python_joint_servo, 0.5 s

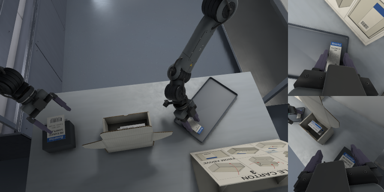R joints 11 34 -29 90 -54 -19 23, 460 -143 1063, 27 58 -77, 91 -41 0, 94. L joints -1 31 -51 69 30 -54 88, 350 400 879, 33 52 -79, 85 -53 0, 51. Torso joints 754. Base. Camera 691 207 1792, -45 -5 -89, -12 99 0
right.servo_j([0.198, 0.602, -0.514, 1.567, -0.936, -0.336, 0.410])
right.gripper.move(0.094)
left.servo_j([-0.014, 0.544, -0.892, 1.203, 0.525, -0.945, 1.536])
left.gripper.move(0.051)
torso.move(0.754)
base.move(0.000, 0.000, 0.000)

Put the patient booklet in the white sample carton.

left.servo_j([-0.007, 0.532, -0.878, 1.165, 0.501, -0.918, 1.545])
left.gripper.move(0.035)
